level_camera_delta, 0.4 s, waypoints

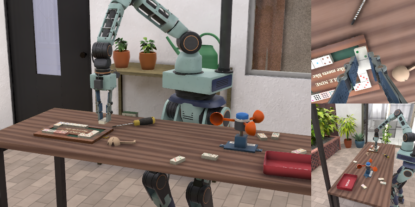R -216 511 1817, 1 100 1, 92 0 -39, 27. Base. Camera 590, 0 24 97, 100 0 0

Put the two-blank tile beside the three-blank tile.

R481520505500497501473 B500500500
